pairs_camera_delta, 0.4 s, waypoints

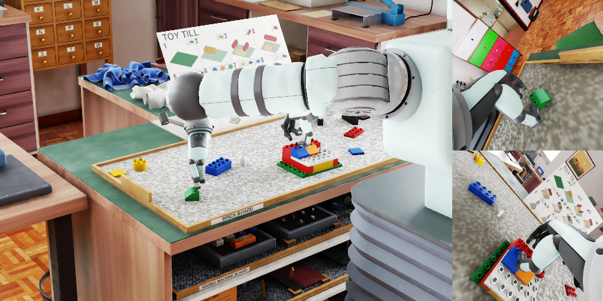R 166 -17 1805, -9 89 45, -63 -40 66, 11, tips 14 22 93, 15 55 92, 5 36 62. L -66 76 1643, 0 93 37, -12 -37 92, 24, tips 14 -14 90, 13 -65 91, 5 -36 62. Camera 723, 1 -93 -37

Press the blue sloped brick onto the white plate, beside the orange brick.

R: position x=+3 y=+0 z=-6 rotation rx=+0.2 ry=-0.1 rz=+0.1 grip=-2 thumb thumb_x=+0 thumb_y=+2 thumb_z=-2 index index_x=+0 index_y=+0 index_z=+0 middle middle_x=+0 middle_y=+0 middle_z=+0 | L: position x=+1 y=+0 z=-1 rotation rx=+0.0 ry=-0.1 rz=+0.0 grip=+1 thumb thumb_x=-1 thumb_y=+0 thumb_z=+0 index index_x=+0 index_y=+0 index_z=+0 middle middle_x=+0 middle_y=+0 middle_z=+0
